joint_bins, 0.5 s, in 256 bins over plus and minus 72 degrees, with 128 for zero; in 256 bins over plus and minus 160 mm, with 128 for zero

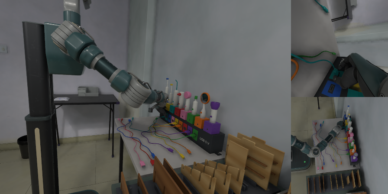R joints 51 23 -70 74 71 -31 -75, 642 51 56, 64 8 -77, -13 99 0, 13, tips 19 28 124, 15 68 126, 7 44 65, -10 42 58, -22 41 52. Torso joints 771. Base. Camera 153 -820 355, 35 92 -17, 94 -34 6

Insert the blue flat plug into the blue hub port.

123 134 134 145 110 125 161 59 127 127 128 128 129 128 128 128 133 128 128 132 128 127 132 128 128 128 128
